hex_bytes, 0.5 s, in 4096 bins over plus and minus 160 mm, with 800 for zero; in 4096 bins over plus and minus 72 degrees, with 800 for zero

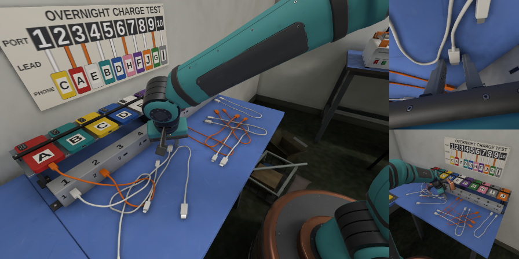R -88 388 442, -6 93 37, -99 0 -16, 28. Camera 403, -1 59 80, 100 2 0

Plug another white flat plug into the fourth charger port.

84480B7E181F826867C3C
